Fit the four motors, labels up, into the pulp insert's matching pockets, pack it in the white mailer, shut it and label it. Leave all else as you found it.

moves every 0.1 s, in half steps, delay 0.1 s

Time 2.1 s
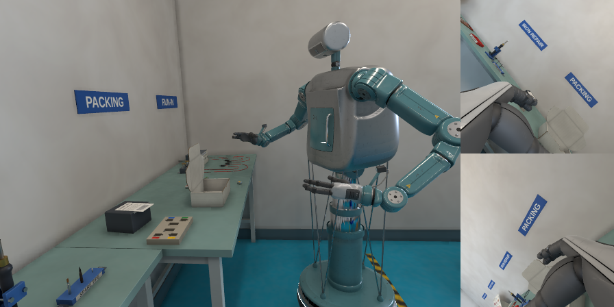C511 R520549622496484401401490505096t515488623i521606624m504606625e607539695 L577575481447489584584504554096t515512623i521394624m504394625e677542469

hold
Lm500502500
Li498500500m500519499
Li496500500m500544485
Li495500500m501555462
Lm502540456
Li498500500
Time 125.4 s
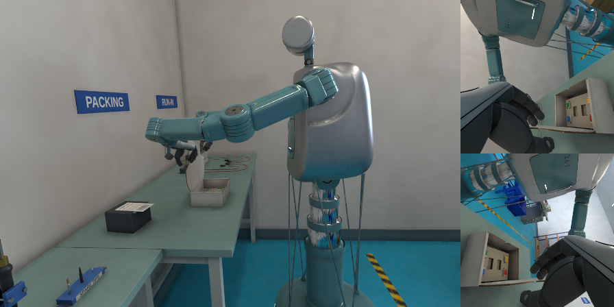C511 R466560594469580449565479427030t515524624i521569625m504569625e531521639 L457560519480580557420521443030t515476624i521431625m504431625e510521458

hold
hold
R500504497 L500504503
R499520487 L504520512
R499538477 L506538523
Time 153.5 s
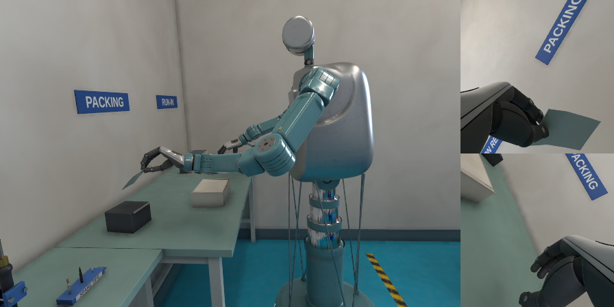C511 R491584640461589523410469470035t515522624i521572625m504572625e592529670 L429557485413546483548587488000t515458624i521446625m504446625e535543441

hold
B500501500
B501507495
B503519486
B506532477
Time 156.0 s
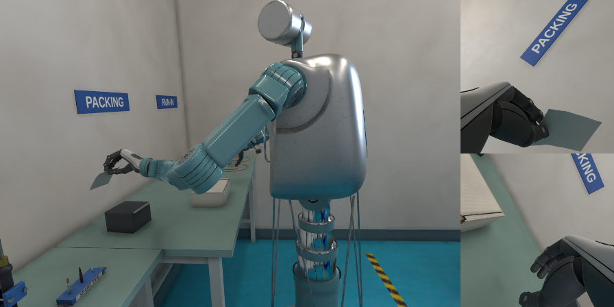C511 R499584612471591530405470498035t515522624i521571625m504572625e605529614 L399558485412546508543587475000t515458624i521446625m504446625e487544411

R466486440463496496500 L579512568
R466486437463494494500 L584514571e516532540
R465488439463494494500 L583514570500504500500e514528539
R465488439463496494500 L577512564500518500500e513518516
R465488439464498492500 L572510558500532500500e511506495
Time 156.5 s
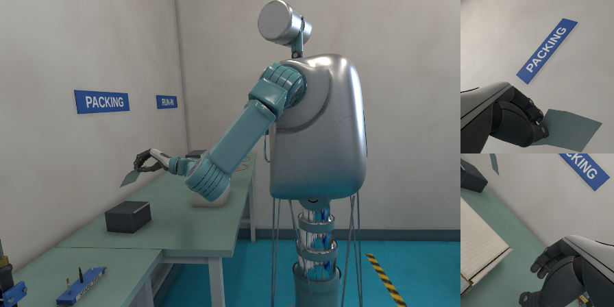C511 R489580593475597495403475503034t515522624i521571625m504572625e594533615 L422561504412546511542587474000t515458624i521446625m504446625e491553420

R466488440465498490500 L568510553500538500500e506498485
R468488441465498490500 L566510551500540500500t500493498i499506498e503496485
R470490445466500493500 L564512552500540500500m500502500e499496487
R473492452469500495500 L564510552500538500500e497496493
R483496471481500496500 L564510552500538500500t501492497m500503499
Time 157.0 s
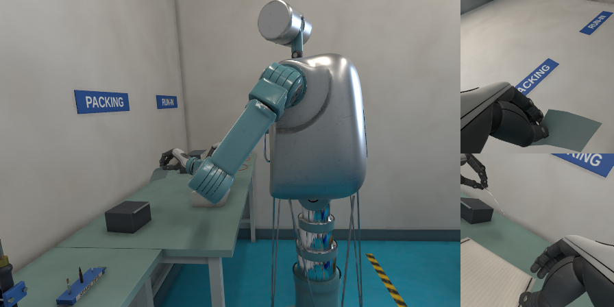C511 R481577576482592464402484509034t515522624i521571625m504572625e583538612 L441564519421546540531587461000t515458624i521446625m504446625e492553418

L564510552500540500500t501491497i500507498m501504498
R500500500 L564510552500540500500
R500500500 L563510554500540500500
L561510552501540498500e487494515
L561510552500540497500e483494520
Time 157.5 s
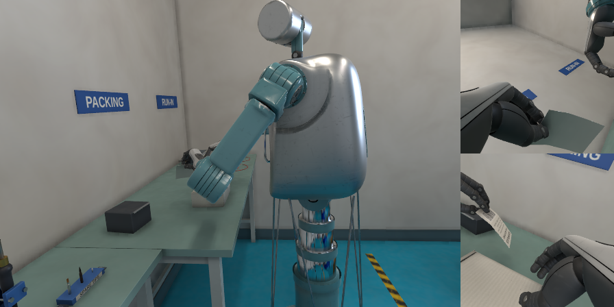C511 R480576574483590459401486509034t515522624i521571625m504572625e581538611 L457566533437546563516587453000t515458624i522447625m505446625e492553419

L563510554498540499500e486494524
L563510554500538500500e485494531
L556510549500536500500
L549508542500530500500
L529504525500518500500
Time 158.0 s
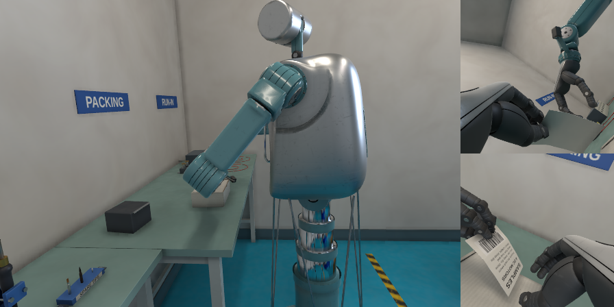C511 R480577574483590459401486509034t515522624i521571625m504572625e582538611 L476569548466546582498587450000t515458624i522447625m505446625e487551428

hold
hold
hold
Le490490503
Le475476507
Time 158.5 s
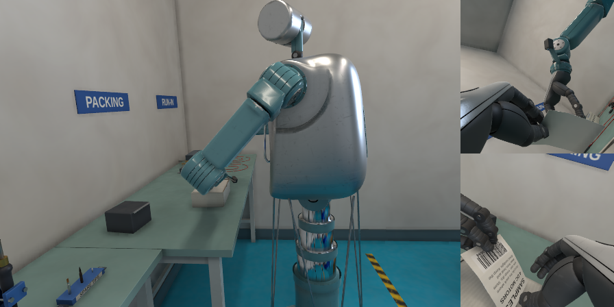C511 R480577574483590459401486509034t515522624i521571625m504572625e582538611 L479570550470546583495587450000t515458624i522447625m505446625e486549429

Le466468513
Le467464516
Le467462519
Le471462521
hold
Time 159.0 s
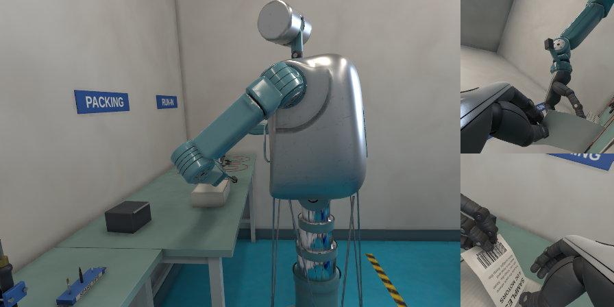C511 R480577574483590459401486509034t515522624i521571625m504572625e582538611 L479570550470546583495587450000t515458624i522447625m505446625e477540433

hold
hold
hold
R498512489 L500516500500502500500
R499524477 L498532499e503506510
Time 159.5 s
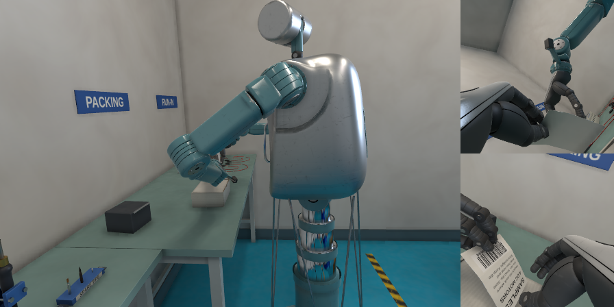C511 R479577573483590459401486509034t515522624i521571625m504572625e581539611 L478570550470546583495587450000t515458624i522447625m505446625e477540434

R500530473 L500540497e505508513
R497530473 L499540494
R497530476500502500500 L500540490503500500500
R498528479 L501538488506502499500
R499526484 L499538487506500499500
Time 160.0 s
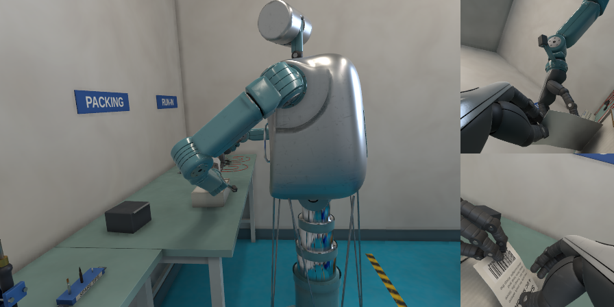C511 R479585567483590459402486510034t515522624i521571625m504572625e580544607 L478580549471545584495587452000t515458624i522447625m505446625e479543436

R501526488 L498536489t502491497i499507497
R500524493 L499522494
R499520494
R499518494 L500500500
R499516494
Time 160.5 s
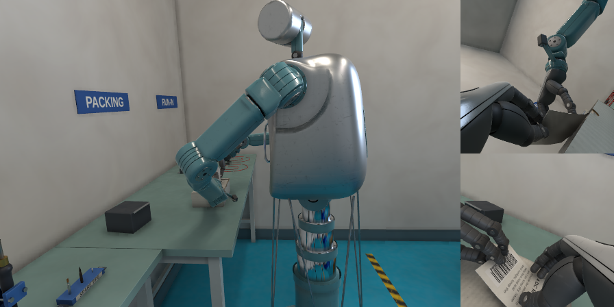C511 R479591564483590459402486510034t515522624i521571625m504572625e580547604 L478586547471543585495588453000t515458624i521447625m505446625e481545437

R500510497
hold
hold
hold
hold
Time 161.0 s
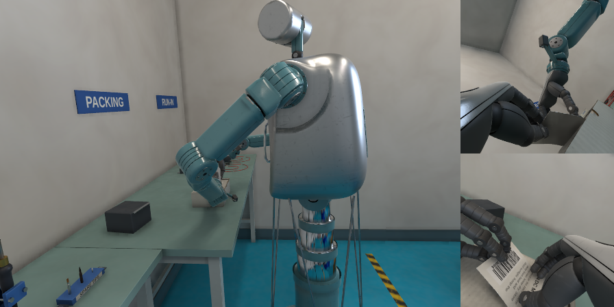C511 R479592564483590459402486510034t516523624i521571625m504572625e580548604 L478586547471544585495588453000t515458624i521448625m505446625e481545437

Rt498499500
L499500502
hold
hold
R501506496 L497502500489500502500t501493498i499505498m500502499
R499506492t497499500 L497502500479500502500t500498499i500502499m500501499
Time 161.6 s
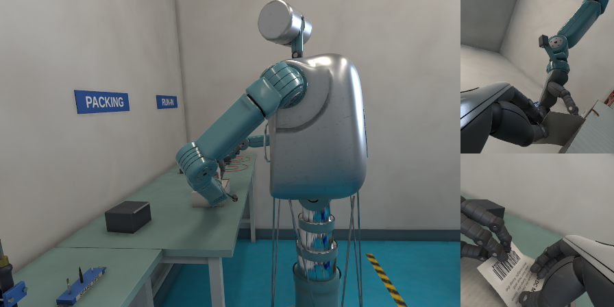C511 R479592563483590459402486510034t515523624i521571625m504572625e579548604 L478586547470546584495587451000t515458624i521447625m505446625e480544437

R499506487 L497504500474500502500t500501500i500499500m500499500
R499506487 L497504500472500502500t500501500i500499500m500499500
R499508487t500499501 L497502500473500503500t500502500i500498500m500498500
R500508486t501498501 L498502499474500502500t500503500i500497500m500497500e483478496
R500508486t502498501 L500502500470500501500t499507500i500494500m500494500
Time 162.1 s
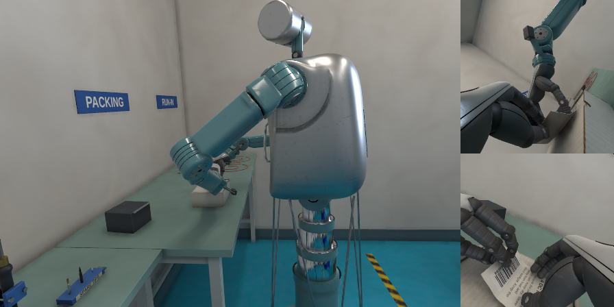C511 R478592561483590459402486510033t512523624i521571625m504572625e579549603 L478588547469564570493572431002t516461624i521445625m505444625e477540434

R499508484t503498501 L500502500466500503500t499512500i500491501m500492500
R500508483t504497501 L501502498466502503500t499512499
R500508486 L501502498464500502500t500510499
R501508488t502497501 L501502496467500501500i500498500
R501506488 L501502496469500503500
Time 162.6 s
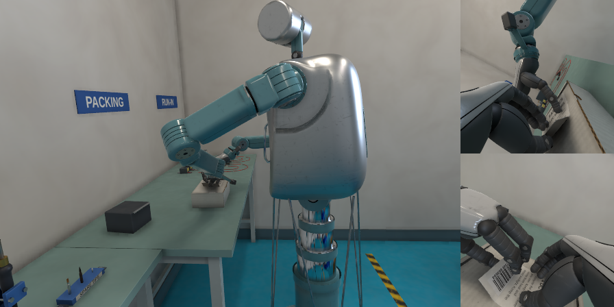C511 R478592558483590459402486510034t517523625i521571625m504572625e578551601 L478589546467581548491548413024t515475624i521436626m505436625e469526441

R501506491t500497500 L499502494472500502500t500501500m499500500e480428552
R501506491t499497500 L499502492472500502500t500499501
R500506493 L497500483476498503500
R500506490t498497500 L496496471483498500500t499498501
R498506482t497498500 L494486452496500499500
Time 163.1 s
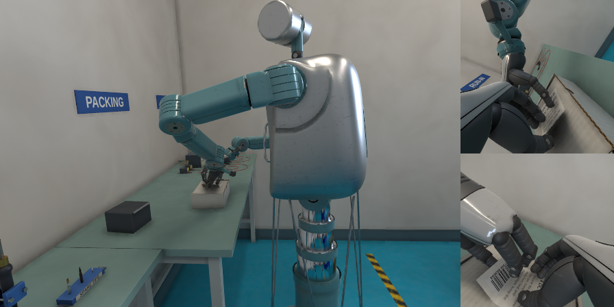C511 R478592556483590459402486510034t518522625i521571625m504571625e578552600 L477589541465589529490527404023t516473624i521436626m504436625e466510450

R499506467t496498500 L493476437508500499500t499498500
R497506449 L491462425516500499500t500498500
R496508439 L493450419518500498500e505494381
R497508434 L493444419518500498500e516490377
R498508437 L494448425518500498500e525492384
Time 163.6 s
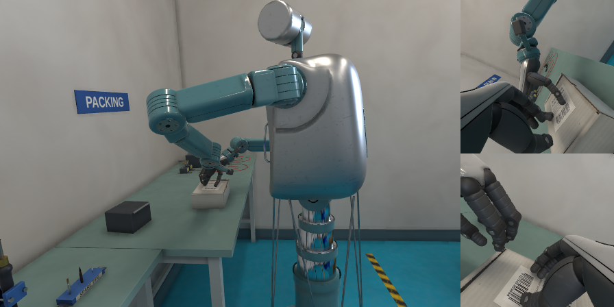C511 R476592544483590459402486510034t514523624i521571625m504572625e574557593 L475578522466585540491539408021t515471625i521436626m504436625e466509422

R497508459t501498501 L494468452e521496424
R500508483 L497490483e508498474
L499500502e501500498
Rt501498500 Le499500502
hold
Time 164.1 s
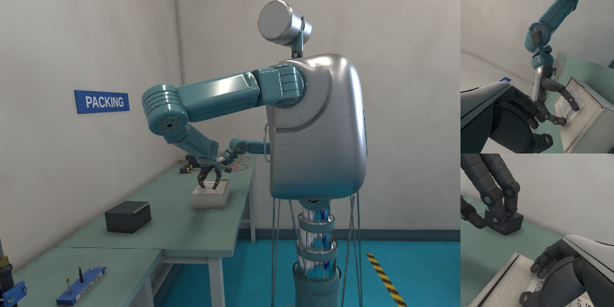C511 R476592538483590459402486510034t515523625i521571625m504572625e573559589 L475574516466583544491544410021t515471625i521436626m504436625e469508413

R501502498t500495500i500503500m500502500 Lt500502500i500498500m500498500
R500478500502500501500t500488500i500508500m500508500 Lt500508500i500492500m500492500
R503452507503496502500t500484500i500510500m500510500 Lt500513500i500487500m500487500
R508436527513488506500t500492500 Lt500515500i500485500m500485500
R513436551520482509500t500499500
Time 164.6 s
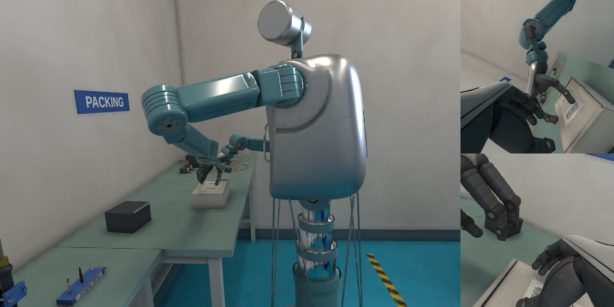C511 R477583541483591462402483506056t515509624i521580625m504581625e572556593 L475574516466583544491544410045t515483625i521423626m504423625e469508413

R518444564523478516500
R521452571521478519500
R523458575519478521500
R524462578521480522500e551428563
R527464583521480522500
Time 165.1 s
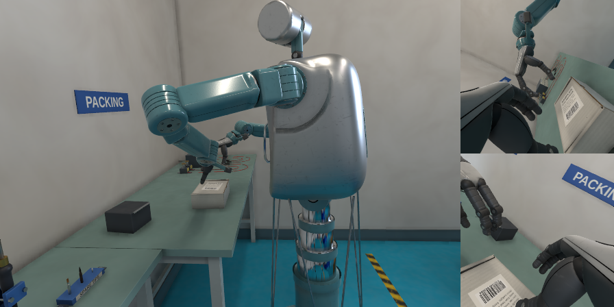C511 R482571560472593478407468482055t515511624i521581625m504582625e582540610 L475574516467583544491544410055t515488625i521418626m504418625e469508413

R530466587521478519500
R529468591521478515500
R529470594524480512500
R530474597525480510500
R533480596526478508500
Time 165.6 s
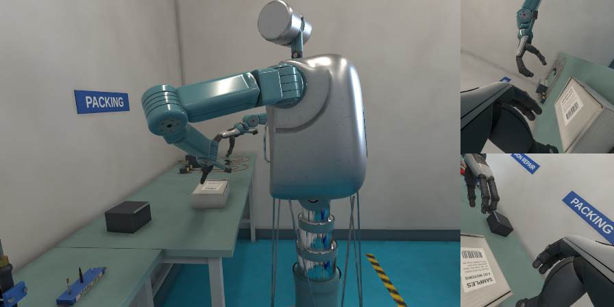C511 R490562585462592491418462457055t515511624i521581625m504582625e596517621 L475574516466583544491544410055t515488625i521418626m504418625e469508413

R536494591526478508500
R542508583525478510500
R540518565521480512500
R531520546516484511500
R517512524507490507500
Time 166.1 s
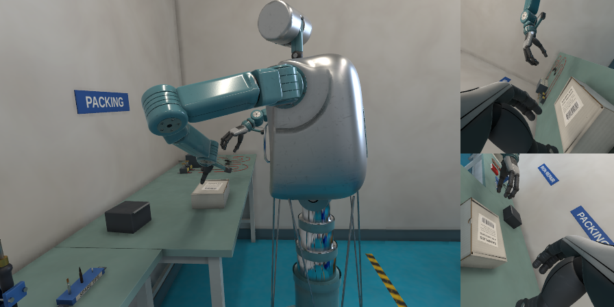C511 R500564606454589502431466436055t515511624i521581625m504582625e605509621 L475574516466583544491544410055t515488625i521418626m504418625e469508413

R507504507503496502500
hold
R501500498500500500500
hold
hold
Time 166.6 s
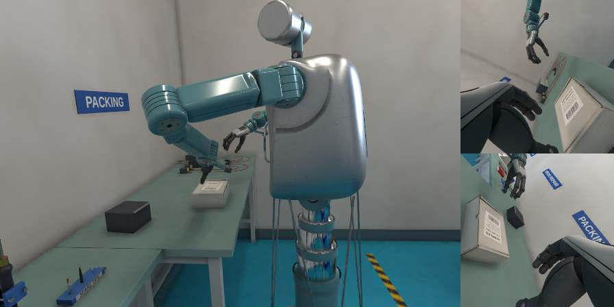C511 R501564607453588502433466435055t515511624i521581625m504582625e606509620 L475574516466583544491543410055t515488625i521418626m504418625e469508413

hold
R498500499
hold
hold
hold
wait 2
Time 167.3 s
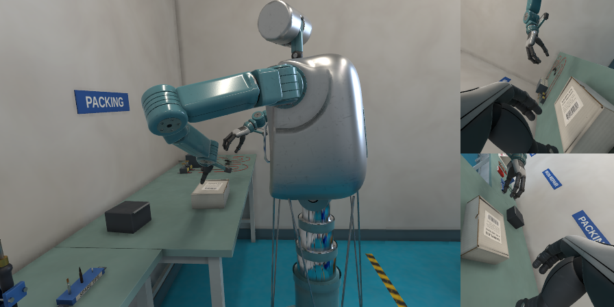C511 R501564606453588502433466435055t515511624i521581625m504582625e606509620 L475574516466583544491543410055t515488625i521418626m504418625e469508413

hold
hold
hold
hold
hold
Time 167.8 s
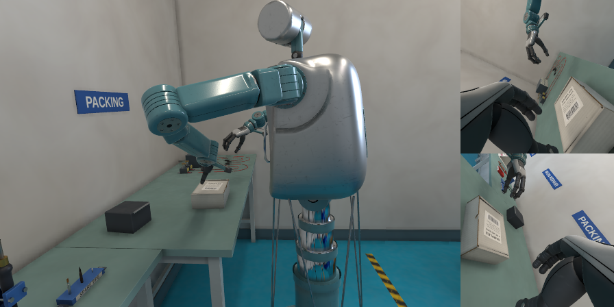C511 R501564606453588502433466435055t515511624i521581625m504582625e606509620 L475574516466583544491543410055t515488625i521418626m504418625e469508413

done
